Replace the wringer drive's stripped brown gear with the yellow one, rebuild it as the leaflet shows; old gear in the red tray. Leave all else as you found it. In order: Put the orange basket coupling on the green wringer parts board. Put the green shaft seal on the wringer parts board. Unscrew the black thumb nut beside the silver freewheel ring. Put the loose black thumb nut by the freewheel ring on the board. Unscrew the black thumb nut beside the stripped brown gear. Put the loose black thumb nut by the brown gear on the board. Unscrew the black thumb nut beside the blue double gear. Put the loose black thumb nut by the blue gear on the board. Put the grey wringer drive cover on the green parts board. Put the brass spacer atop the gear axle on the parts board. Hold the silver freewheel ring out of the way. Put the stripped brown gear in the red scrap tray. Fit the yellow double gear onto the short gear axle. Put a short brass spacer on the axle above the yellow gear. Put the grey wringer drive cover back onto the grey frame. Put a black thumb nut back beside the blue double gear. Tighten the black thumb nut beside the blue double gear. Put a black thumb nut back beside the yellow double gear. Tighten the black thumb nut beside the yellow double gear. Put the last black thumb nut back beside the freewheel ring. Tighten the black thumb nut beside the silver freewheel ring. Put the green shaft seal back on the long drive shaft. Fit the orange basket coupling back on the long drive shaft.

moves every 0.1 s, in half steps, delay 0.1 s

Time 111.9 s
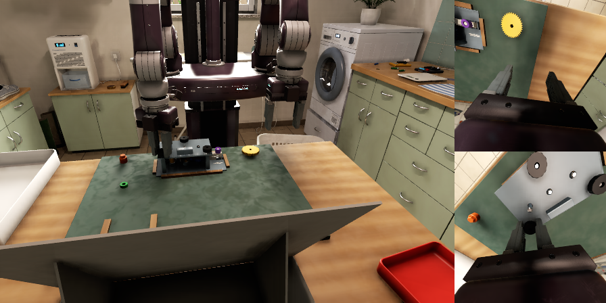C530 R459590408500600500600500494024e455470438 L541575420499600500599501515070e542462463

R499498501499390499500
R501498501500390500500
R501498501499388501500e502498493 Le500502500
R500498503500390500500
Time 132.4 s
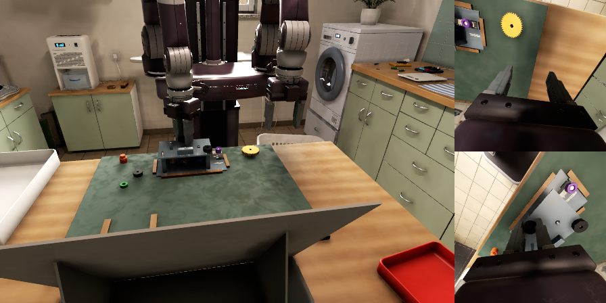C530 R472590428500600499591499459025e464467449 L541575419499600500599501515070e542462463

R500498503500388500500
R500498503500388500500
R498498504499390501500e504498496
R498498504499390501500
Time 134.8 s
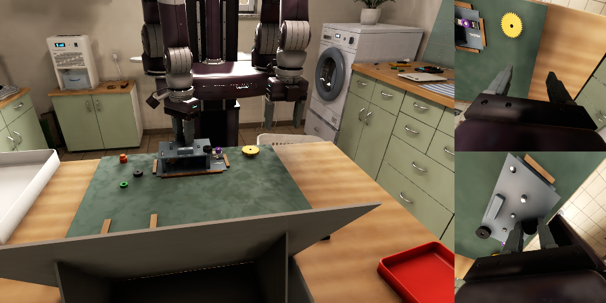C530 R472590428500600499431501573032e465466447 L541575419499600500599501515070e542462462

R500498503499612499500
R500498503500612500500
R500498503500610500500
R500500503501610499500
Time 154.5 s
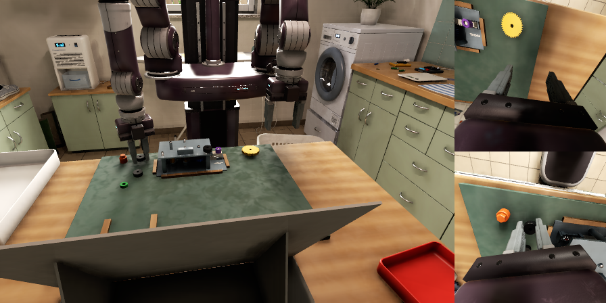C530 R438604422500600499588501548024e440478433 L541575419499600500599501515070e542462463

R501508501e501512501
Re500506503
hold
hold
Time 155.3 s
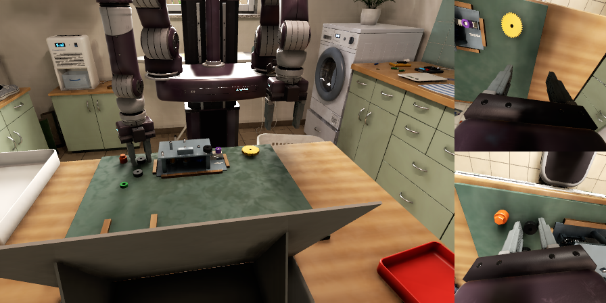C530 R439605422500600499588501548034e441479433 L541575420499600500599501515070e542463463

hold
R501496501500506500500
R501480501500536500500e499482499 Le500498500
R501462501500568500500e499462496 Le500502500
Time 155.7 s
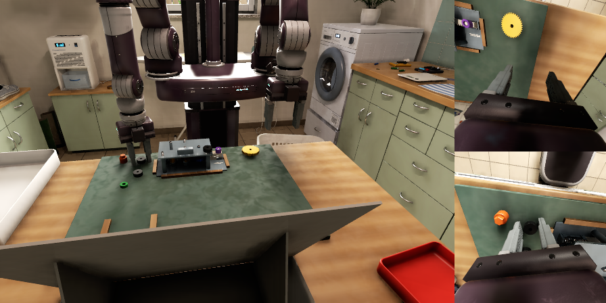C530 R439604422500600499592500538034e441478433 L541575420499600500599501515070e542463463

R503452503500586500500
R504452502500592500500
R508458500500576500500
R514466501500554500500
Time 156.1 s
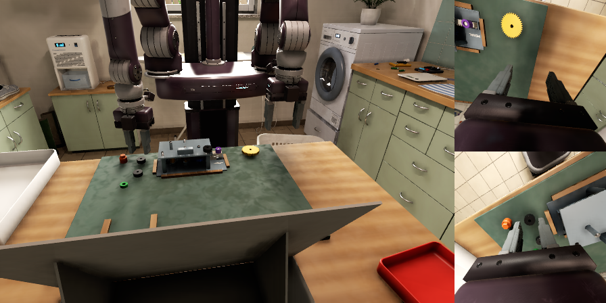C530 R439594422500600499598499478034e441468435 L541575420499600500599501515070e542463463

R517470501500540500500
R518470500500538500500
R531468496501550499500
R557462492501576499500
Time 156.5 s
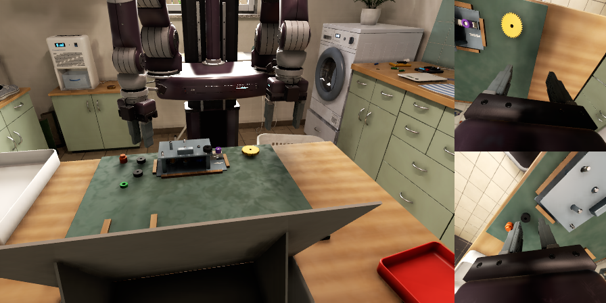C530 R444588421500600499585499447034e446463440 L541575420499600500599501515070e542463463

R579464489500594500500
R593476487500600500500e557492522
R597486486500602497500e556502514 Le500496497
R600490486500602497500
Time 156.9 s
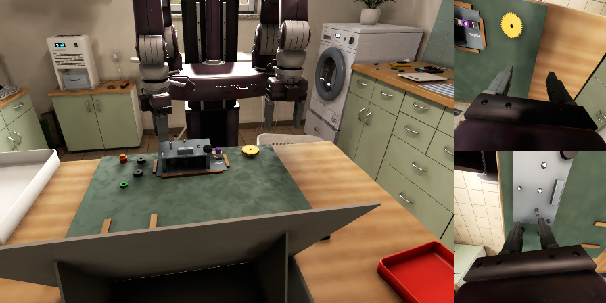C530 R463582418499600499528499404034e458461444 L542575420499600500599501515070e542463463

R600492486500602497500
R598494487500602497500
R593498490500594497500
R577510490500578497500
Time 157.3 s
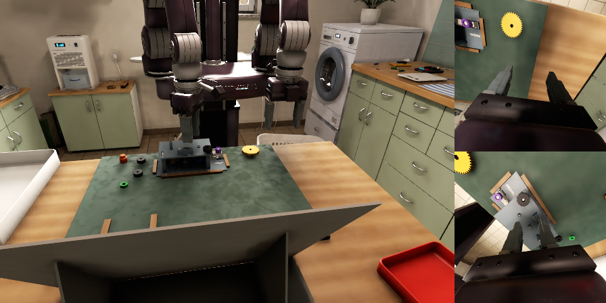C530 R483581415499600499456499410034e469463445 L541575419499600500599501515070e542462463

R553516493497554497500
R524516497497526497500
R506512500
R499508501
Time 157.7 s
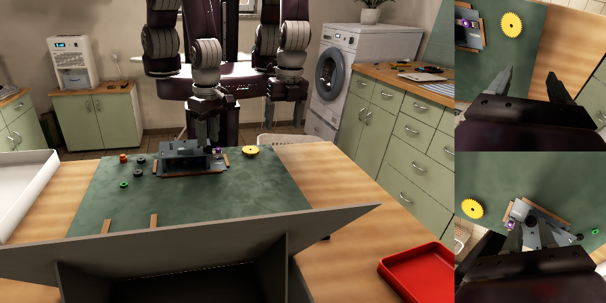C530 R490585414500600499435499424034e474466443 L542575420499600500599501515070e542462463

hold
hold
hold
hold
R499516501501508501500
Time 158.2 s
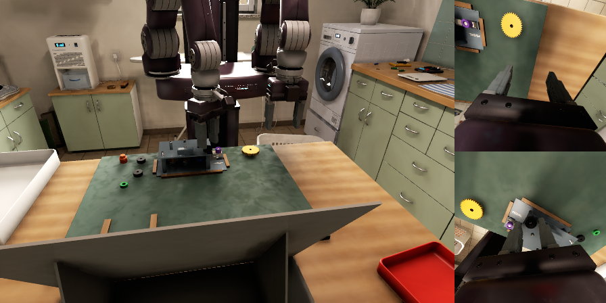C530 R490585413500600499436499424034e474466442 L542575420499600500599501515070e542462463

R497530500501516501500
R499524499500512500500
R500510500
hold
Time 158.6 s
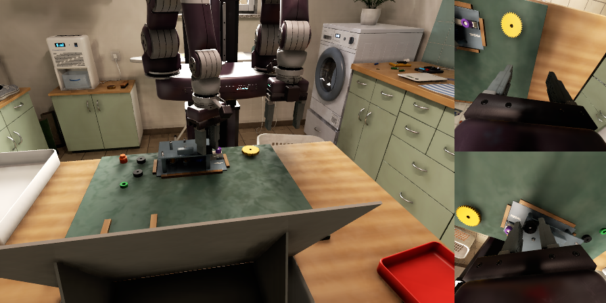C530 R490590413500600499430499429034e475469439 L542575419499600500599501515070e542462463

R500500503500500500500
hold
R499498501500500500485
hold
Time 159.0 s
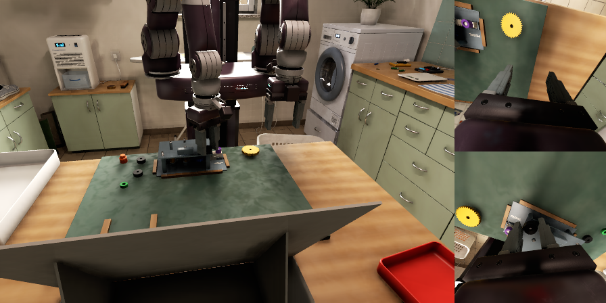C530 R490590413500600499430499429031e476470439 L542575420499600500599501515070e542462463

hold
hold
R500498503500492500493
R500498503500454500504
R500498503500414500500
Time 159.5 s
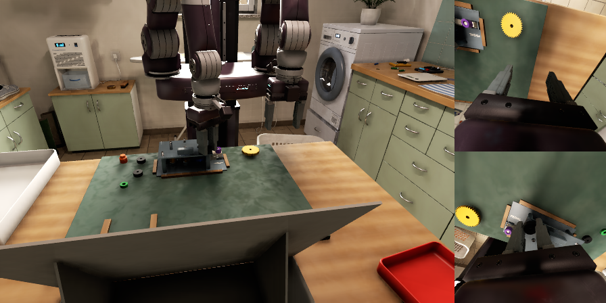C530 R490590413500600499434499425025e476470439 L542575420499600500599501515070e542462463

R499498501500394500500
R499498501501390499500
R499498501501388499500
R499498501501388499500
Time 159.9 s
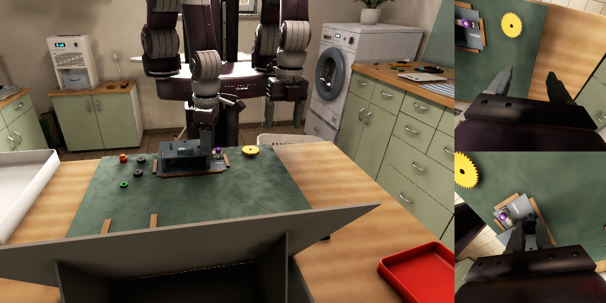C530 R490590413500600499507499400025e476470439 L542575420499600500599501515070e542462463

R499498501500390500500
R500498503500390500500
R500498503501390501500
R500498503501388501500
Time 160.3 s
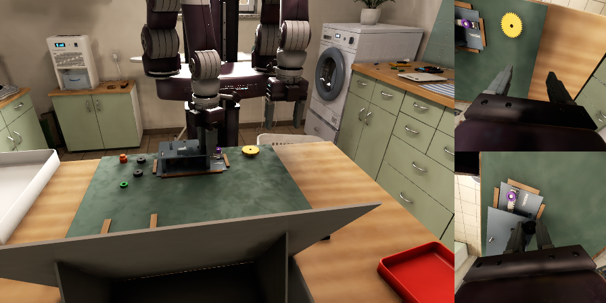C530 R490590413500600499571499430025e475470439 L542575420499600500599501515070e542462463

R499498501500390500500
R499498501500390500500
R499498501501388501500
R500498503501388501500
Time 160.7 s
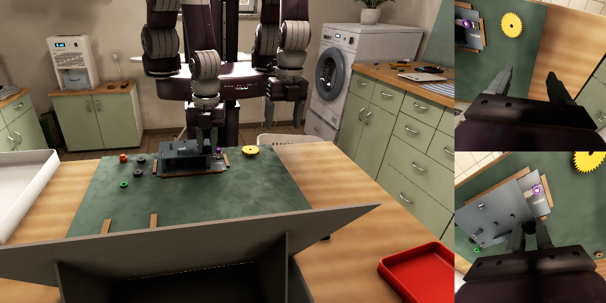C530 R490590413500600499599500515025e475470439 L542575420499600500599501515070e542462463

R501498501500390500500
R501498501500390500500
R501498501500390500500
R501498501500388500500
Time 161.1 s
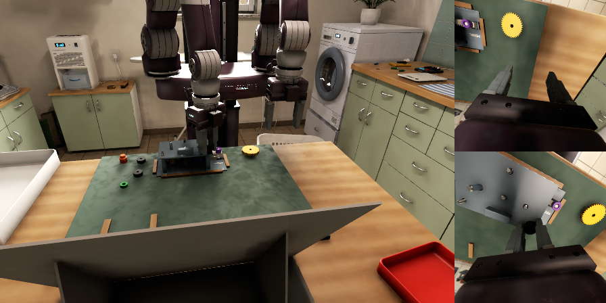C530 R490590413500600499564501577025e475470440 L541575420499600500599501515070e542462463

R501498501500388500500
R500498503501390499500
R500498503501390499500
R500498503500390500500
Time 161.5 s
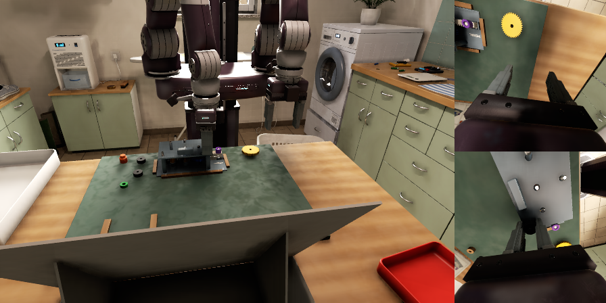C530 R490590413500600499477501597025e475470440 L541575420499600500599501515070e542462463

R500498503500388500500
R500498503500390500500
R500498503500390500500
R500498503500390500500
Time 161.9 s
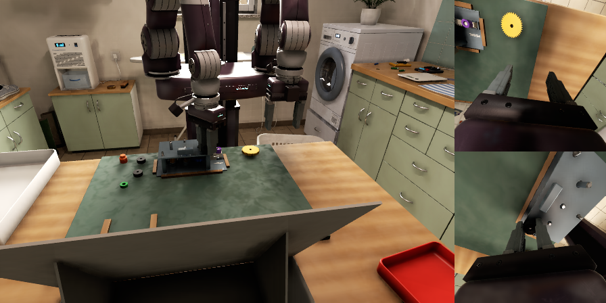C530 R490590413500600499418500557025e475470440 L541575419499600500599501515070e542462463

R500498503500388500500e505498493 Le500502500
R500498503500396500510
R500498503500436500507
R500498503500478500500
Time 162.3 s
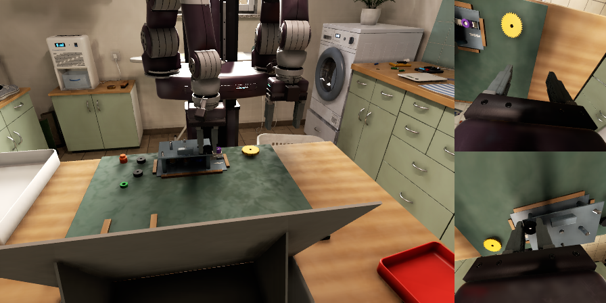C530 R490590413500600499402500480035e476470439 L542575420499600500599501515070e542462463

hold
R499498501500508500500
R499498501500546500500
R499498501500588500500
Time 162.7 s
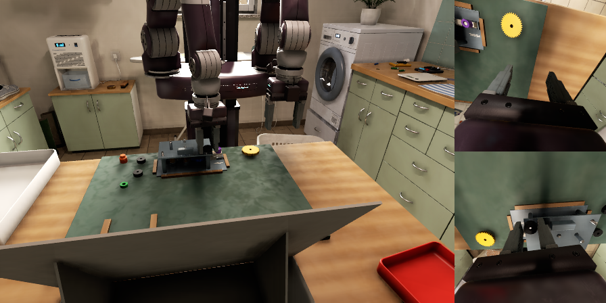C530 R490590413500600499403500476032e476470439 L542575420499600500599501515070e542463463

R500498503500608500500
R500498503500610500500
R499498501500610500500
R499500501500610500500
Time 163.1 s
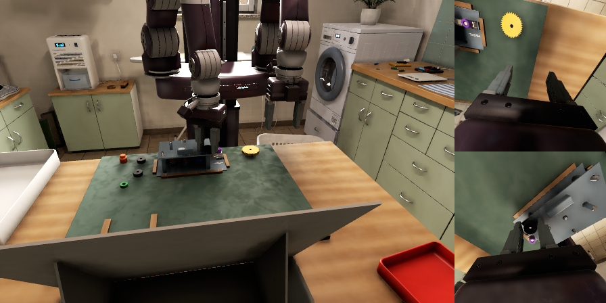C530 R490590413500600500410500543032e475470439 L542575420499600500599501515070e542463463

R499500501501612501500
R500498503500612503500
R501498501499610501500
R501498501500610500500
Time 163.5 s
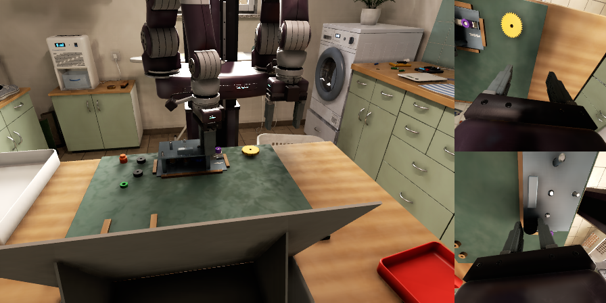C530 R490590413500600500471500596032e475470439 L542575420499600500599501515070e542463463

R499498501500610500500
R499498501500610500500
R499500501500610500500
R499500501499610501500
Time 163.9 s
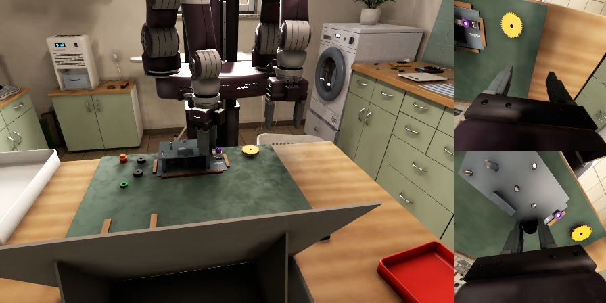C530 R490590413500600500559500581032e475470439 L542575420499600500599501515070e542463463

R500498503499612501500
R500498503500612500500
R500498503500610500500
R499498501500610500500
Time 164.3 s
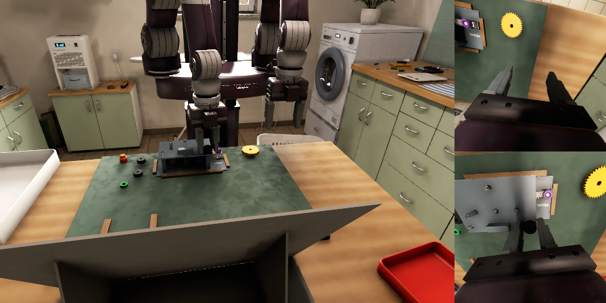C530 R490590413500600500598500521032e475470440 L542575420499600500599501515070e542463463

R499498501499610499500
R499498501499610499500
R500498503500610500500
R501498501500610500500
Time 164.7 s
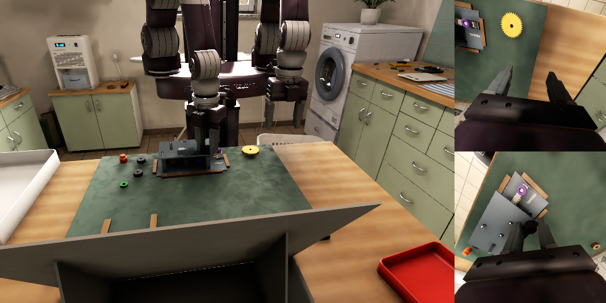C530 R490590413500600500582500443032e475470440 L542575420499600500599501515070e542463463

R501500501499610501500
R499498501499610501500
R499498501500612500500
R499498501500612500500
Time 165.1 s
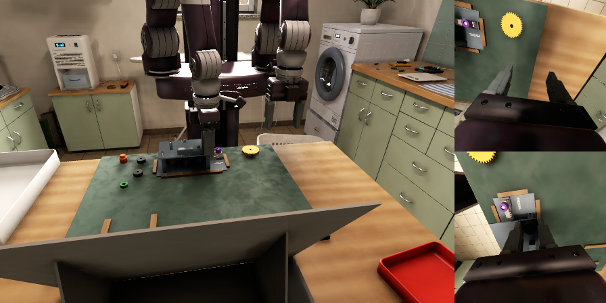C530 R490590413500600500503500400032e475470440 L542575420499600500599501515070e542463463

R500500503500610500500
R500498503499602501500
R500498503499564501500
R499498501500524500500
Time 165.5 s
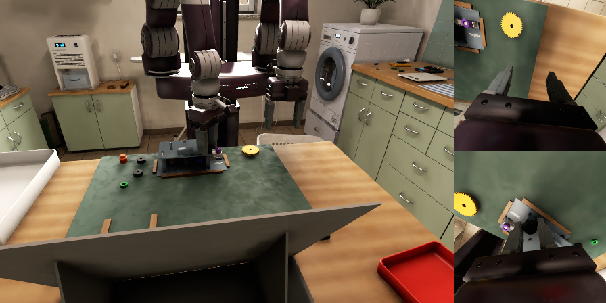C530 R490590413500600500433499426032e475470440 L542575420499600500599501515070e542463463

hold
hold
R500500503500498500488
hold
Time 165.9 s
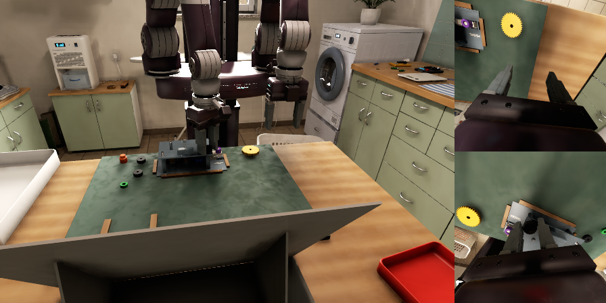C530 R490590413500600500429500429032e475470440 L542575420499600500599501515070e542463463

hold
hold
R500498503500494500493
R500498503500454500504
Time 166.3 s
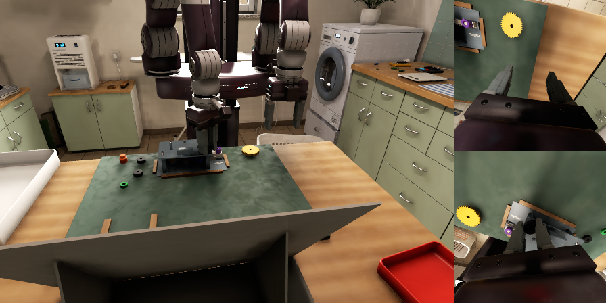C530 R490590413500600500430500429024e475470440 L542575420499600500599501515070e542463463

R500498503500412500500
R500498503500394500500
R499498501500390500500
R499498501501390499500
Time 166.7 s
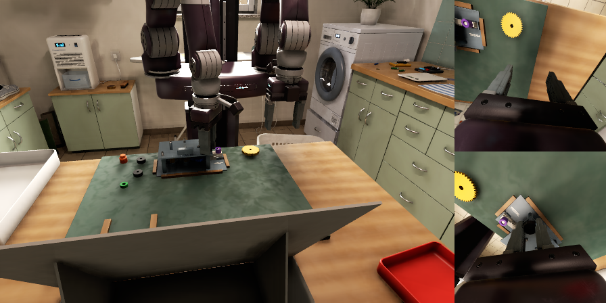C530 R490590413499600500486500401024e475470440 L541575420499600500599501515070e542463463

R499498501501390499500
R499498501501388499500
R500498503501388499500
R500498503501390499500
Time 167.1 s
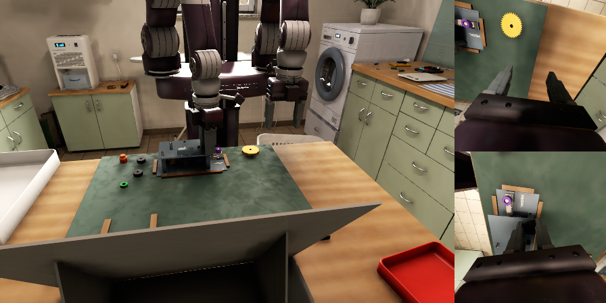C530 R490590413500600499564500423024e475470440 L542575420499600500599501515070e542463463

R500498503501390499500
R499498501500390500500
R499498501500390500500
R499498501500388500500
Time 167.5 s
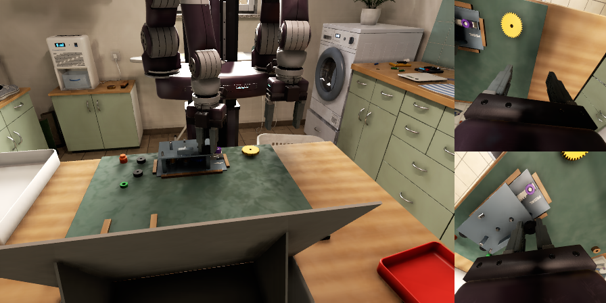C530 R490590413500600499599500484024e475470440 L542575420499600500599501515070e542463463

R499498501500388500500
R500498503500390500500
R501498501500390500500
R501498501500388500500
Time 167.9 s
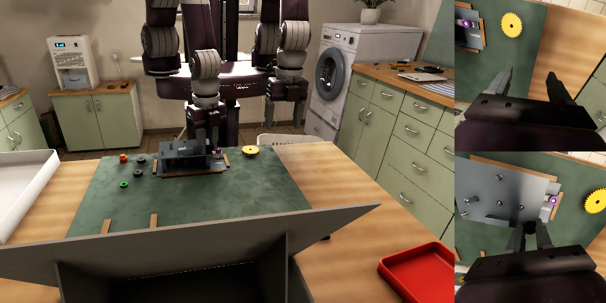C530 R490590413500600499572501570024e475470440 L541575420499600500599501515070e542463463

R501498501500388500500
R500498503501390501500
R500498503501390501500
R500498503501388499500
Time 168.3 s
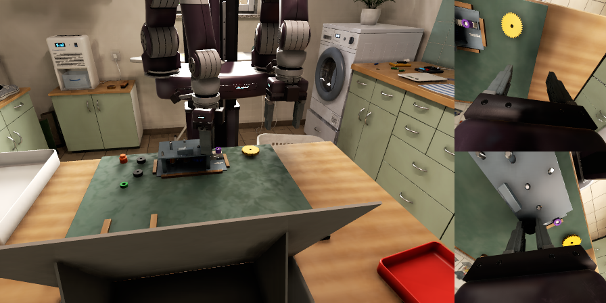C530 R490590413500600499507501600024e475470440 L541575420499600500599501515070e542463463

R500498503501390499500
R500498503500390500500
R500498503500390500500
R500498503500388500500
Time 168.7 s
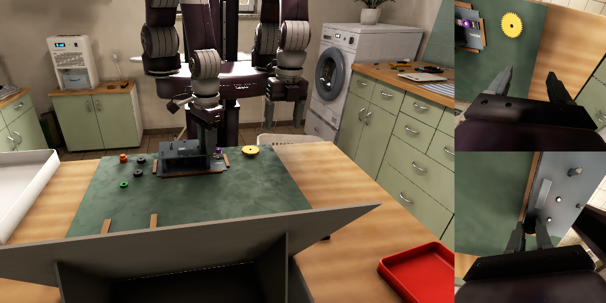C530 R490590413500600499424500565024e475470441 L541575420499600500599501515070e542463463

R500498503500390500500
R500498503500390500500
R500498503500396500510
R500498503500434500508
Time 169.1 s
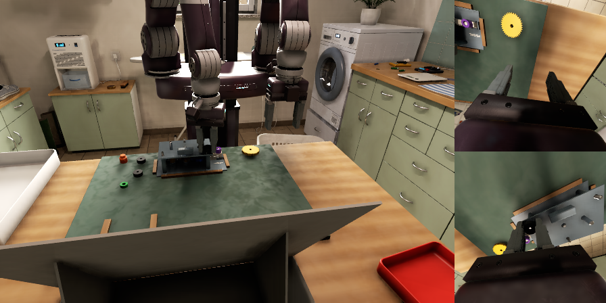C530 R490590413500600499401500489024e475470441 L541575420499600500599501515070e542463463

hold
Re503498492 Le500502500
R499498501500508500500
R499500501500546500500
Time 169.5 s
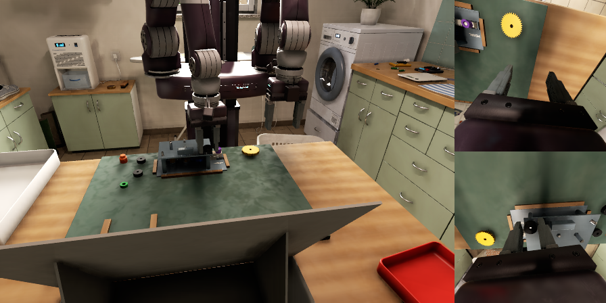C530 R490590413500600499404500471032e475470440 L542575420499600500599501515070e542463463

R499500501500588500500
R499498501500606500500
R500498503500610500500
R501498501500612500500
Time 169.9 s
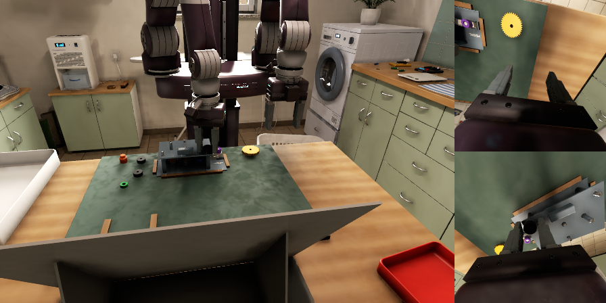C530 R490590413500600500403500523032e475470440 L542575420499600500599501515070e542463463

R500498500499610501500
R499498501499610501500
R500498503500610500500
R500498503500612500500
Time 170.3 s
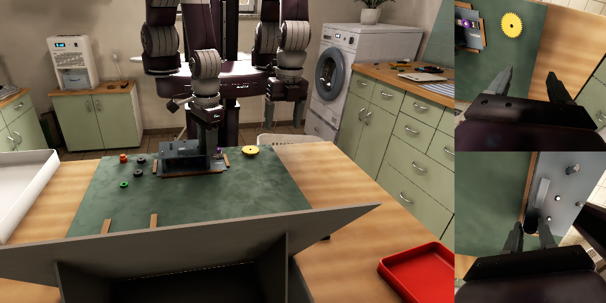C530 R490590413500600499461501592032e475470440 L542575420499600500599501515070e542463463

R499498501500612500500
R499500501500610500500
R500500503500610500500
R500498503500610500500
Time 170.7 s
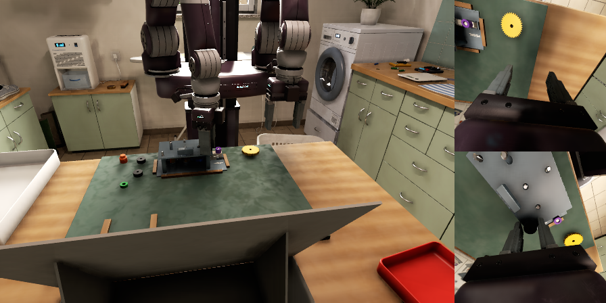C530 R490590413500600499532501595032e475470440 L542575420499600500599501515070e542463463

R499498501500610500500
R499498501500610500500
R500498503500610500500
R500498503500612500500
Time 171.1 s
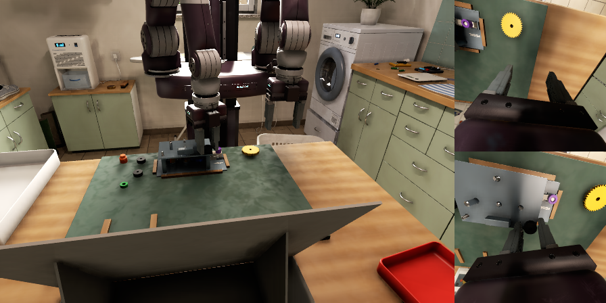C530 R490590413500600499591500541032e475470440 L542575420499600500599501515070e542463463

R499500501500612500500
R499500501500610500500
R500498503500610500500
R500498503500610500500
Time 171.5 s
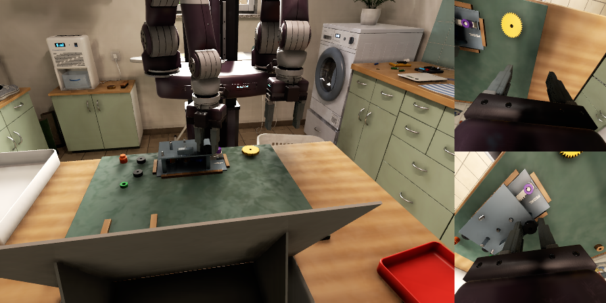C530 R490590413500600500592500460032e475470440 L542575420499600500599501515070e542463463

R500498503499610501500
R499498501499612501500
R500498500500610500500
R499498501500610500500
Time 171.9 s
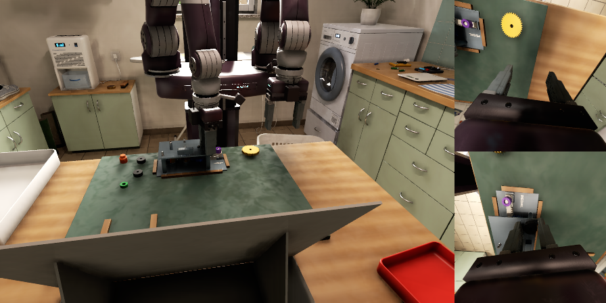C530 R490590413499600500533500406032e475470440 L542575420499600500599501515070e542463463

R500500503499610501500
R500500503499610501500
R500498503499604499500
R499498501499564499500
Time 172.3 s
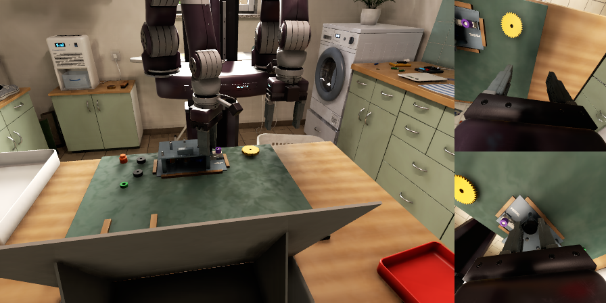C530 R490590413499600500453500412032e475470440 L542575420499600500599501515070e542463463

R499498501500524500500
hold
hold
R501498501499498501487
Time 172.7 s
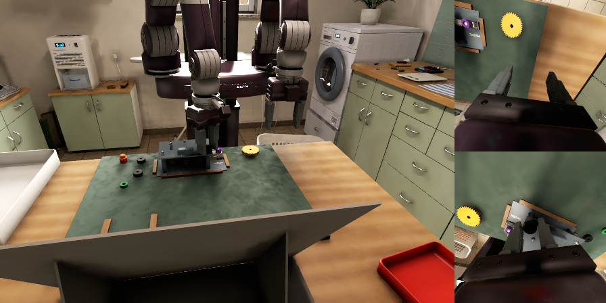C530 R490590413500600500429500429032e475470440 L542575420499600500599501515070e542463463

hold
hold
hold
R499498501500492500493
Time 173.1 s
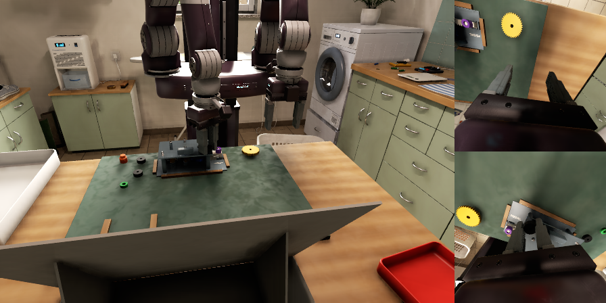C530 R490590413500600500430499429024e475470440 L541575420499600500599501515070e542463463

R499498501500454500504
R500498503500414500500
R500498503501394499500
R500498503501390499500
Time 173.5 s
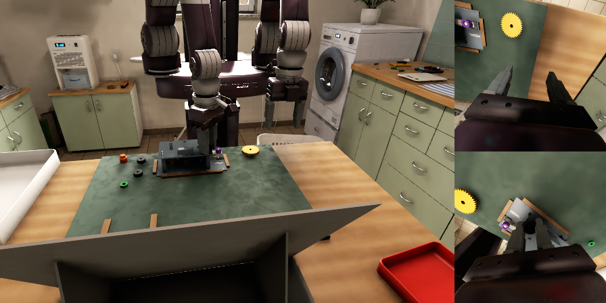C530 R490590413499600499466499406024e475470441 L542575420499600500599501515070e542463463

R500498503501388499500
R499498501501390499500
R499498501501390499500
R500498503501390499500
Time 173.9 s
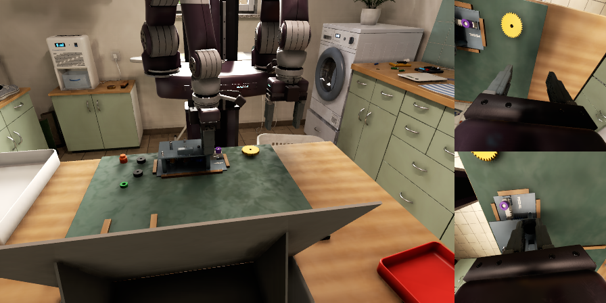C530 R490590413500600499537499407024e475470441 L542575420499600500599501515070e542463463

R500498503500390500500
R500498503500388500500
R500498503500388500500
R500498503500390500500
